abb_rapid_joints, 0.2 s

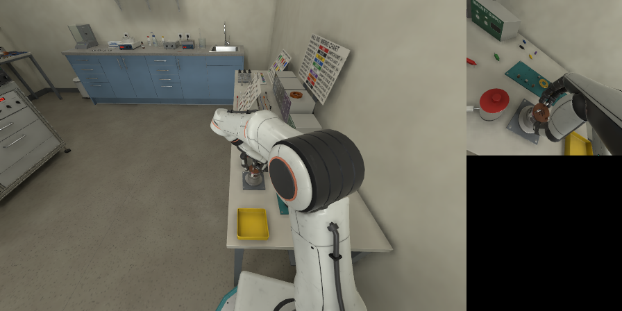R joints -35 24 91 -64 99 94, 577 200 101, 1 0 -100, 20 -98 0, 48, tips 21 31 176, 34 100 178, 9 100 178, -14 58 83, -30 58 75. Torso joints 459. Camera 22 177 682, 72 17 -68, 23 -97 0
MoveAbsJ [-34.8,24.4,91.3,-64.1,98.6,93.7], vmax, fine, tool0;
g_MoveTo 47.6;
Set_thumb [21.1,31.1,176.5];
Set_index [33.5,100.1,178.2];
Set_middle [8.7,99.9,177.8];
Set_ring [-13.7,57.8,83.3];
Set_little [-30.4,57.8,75.3];
Set_torso [459.5];

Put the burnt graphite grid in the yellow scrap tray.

MoveAbsJ [-34.8,24.1,91.0,-64.3,99.2,93.1], vmax, fine, tool0;
g_MoveTo 32.9;
Set_thumb [22.1,38.0,175.6];
Set_index [33.4,96.4,177.4];
Set_middle [8.7,97.1,177.2];
Set_ring [-13.8,58.7,80.6];
Set_little [-30.3,58.6,73.4];
